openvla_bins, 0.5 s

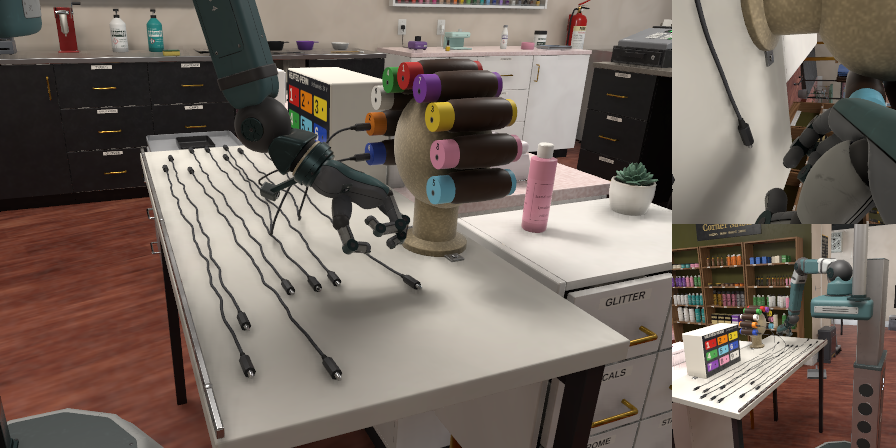R 62 39 755, 30 91 -30, 91 -17 37, 13, tips 17 27 106, 17 67 108, 7 44 74. Camera 370, 2 -93 -36

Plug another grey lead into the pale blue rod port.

128 146 135 128 128 128 36 128 128 128 128 128 128 128 128 128
